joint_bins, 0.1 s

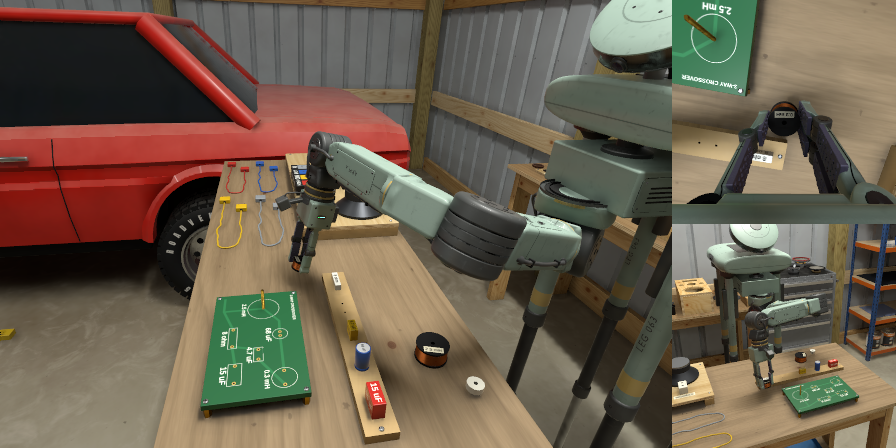R joints -36 109 82 106 84 90 -83, 720 -154 65, 23 4 -97, 18 -98 0, 36. Torso joints 592. Base. Camera 789 582 512, -17 -88 -44, -98 17 3

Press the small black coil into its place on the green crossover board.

124 126 126 117 119 135 148 57 128 128 128 128
